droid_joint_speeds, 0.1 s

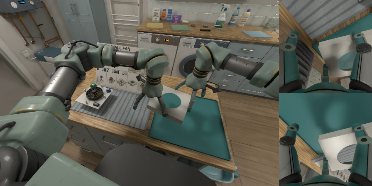R joints 94 15 -94 76 -120 106 82, 572 -61 129, 0 -1 -100, -57 82 -1, 142, tips 0 -82 147, 71 41 146, -72 41 146. L joints 92 31 -91 111 -123 108 50, 454 111 129, 0 -1 -100, 100 8 0, 142, tips 0 82 147, 71 -41 147, -72 -41 147. Torso joints 360. Base. Head 22 45. Camera 103 31 568, 65 26 -71, 38 -93 0

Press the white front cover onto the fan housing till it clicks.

[-0.02, -0.47, 0.03, -0.46, -0.02, 0.04, 0.26, 0.00, 0.000, 0.000, 0.000, 0.000, 0.000, 0.000, 0.000, 0.000, 0.000, 0.10, 0.46, -0.15, -0.08, 0.06, -0.11, -0.76, 0.00, 0.000, 0.000, 0.000, 0.000, 0.000, 0.000, 0.000, 0.000, 0.000, 0.000, 0.000, 0.000, 0.00, 0.00, 0.00]
